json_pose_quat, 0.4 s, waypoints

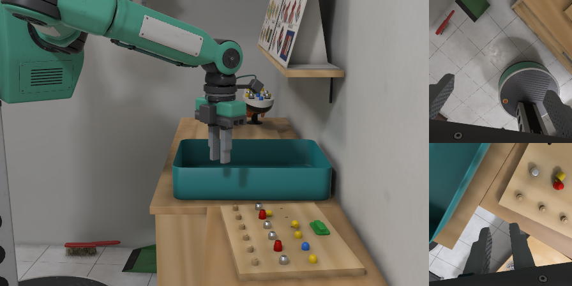R 257 -642 129, -1 0 -100, 15 -99 0, 23. L 551 372 437, 0 0 -100, 0 -100 0, 110. Base. Camera -349 -1545 431, 53 81 -24, 84 -55 0
{"right": {"position": [0.257, -0.642, 0.129], "rotation": [0.001, -0.997, -0.074, 0.002], "gripper": 0.023}, "left": {"position": [0.551, 0.372, 0.437], "rotation": [0.000, 1.000, 0.000, -0.001], "gripper": 0.110}, "base": [0.000, 0.000, 0.000]}

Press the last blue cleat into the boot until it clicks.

{"right": {"position": [0.257, -0.791, 0.107], "rotation": [-0.002, -0.997, -0.082, 0.002]}, "left": {"position": [0.552, 0.371, 0.437], "rotation": [0.000, 1.000, 0.000, 0.000]}}
